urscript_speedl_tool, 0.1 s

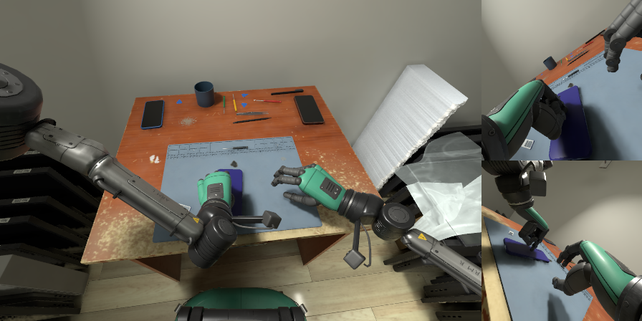R 105 440 247, -53 74 41, -59 -67 45, 31, tips 15 24 124, 24 70 125, 6 70 125, -10 40 66, -22 39 59. L -37 475 255, 4 94 35, 15 34 -93, 0, tips 21 -44 80, 18 -47 124, 6 -44 74, -10 -40 67, -22 -39 60. Base. Head 0 44. Camera 1259, 0 80 60, 100 0 0

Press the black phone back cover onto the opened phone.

speedl(in_tool([0.000, 0.000, 0.000, 0.00, 0.00, 0.00]), a=5) # right
rq_move(174) # right
set_thumb([0.000, 0.000, 0.000]) # right
set_index([0.000, 0.000, 0.000]) # right
set_middle([0.000, 0.000, 0.000]) # right
set_ring([0.000, 0.000, 0.000]) # right
set_little([0.000, 0.000, 0.000]) # right
speedl(in_tool([-0.003, 0.007, 0.030, 0.00, 0.00, 0.00]), a=5) # left
rq_move(255) # left
set_thumb([0.000, 0.000, 0.000]) # left
set_index([-0.005, -0.009, 0.001]) # left
set_middle([0.000, 0.000, 0.000]) # left
set_ring([0.000, 0.000, 0.000]) # left
set_little([0.000, 0.000, 0.000]) # left
set_base([0.000, 0.000, 0.00])
set_head([0.00, 0.00])
